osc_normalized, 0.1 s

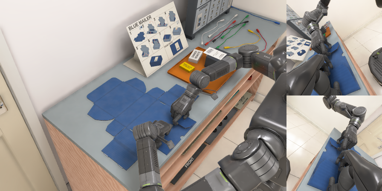R 391 4 7, 1 14 -99, 10 98 14, 27, tips 16 17 107, 16 76 108, 6 44 74, -10 41 66, -22 39 60. L 392 135 7, 1 -14 -99, -7 99 -14, 28, tips 16 -17 107, 16 -77 108, 6 -44 75, -10 -40 66, -22 -39 60. Base. Camera 28 738 952, 45 -56 -69, -78 -63 0

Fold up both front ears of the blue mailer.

[0.002, 0.000, 0.068, 0.000, 0.000, 0.000, 0.42, 0.000, 0.000, 0.000, 0.000, 0.000, 0.000, 0.000, 0.000, 0.000, 0.000, 0.000, 0.000, 0.000, 0.000, 0.000, 0.002, 0.000, 0.068, 0.000, 0.000, 0.000, 0.42, 0.000, 0.000, 0.000, 0.000, 0.000, 0.000, 0.000, 0.000, 0.000, 0.000, 0.000, 0.000, 0.000, 0.000, 0.000, 0.000, 0.000, 0.000]
